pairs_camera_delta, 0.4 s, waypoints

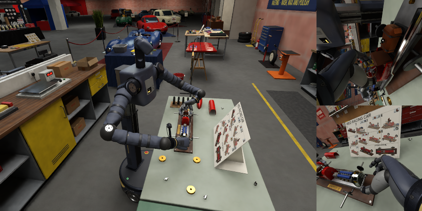R 170 223 1160, 17 10 98, 98 5 -17, 46, tips 15 5 124, 15 88 125, 6 43 74, -10 40 66, -21 39 59. L 221 75 1412, -17 91 -39, 98 10 -20, 45, tips 15 -15 124, 24 -76 126, 6 -76 125, -10 -41 61, -21 -40 55. Base. Camera 892, -3 -87 -49

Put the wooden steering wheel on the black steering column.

R: position x=+0 y=+0 z=+0 rotation rx=+0.0 ry=+0.1 rz=+0.0 grip=-1 thumb thumb_x=+0 thumb_y=+0 thumb_z=+0 index index_x=+0 index_y=+1 index_z=+0 middle middle_x=+0 middle_y=+0 middle_z=+0 ring ring_x=+0 ring_y=+0 ring_z=+0 little little_x=+0 little_y=+0 little_z=+0 | L: position x=+0 y=+3 z=-1 rotation rx=+0.4 ry=-0.4 rz=+0.0 grip=-15 thumb thumb_x=+0 thumb_y=-5 thumb_z=-1 index index_x=+0 index_y=+2 index_z=-1 middle middle_x=+0 middle_y=+3 middle_z=-1 ring ring_x=+0 ring_y=+1 ring_z=+0 little little_x=+0 little_y=+0 little_z=+1 | base forward=+0 left=+0 turn_left=+0.0
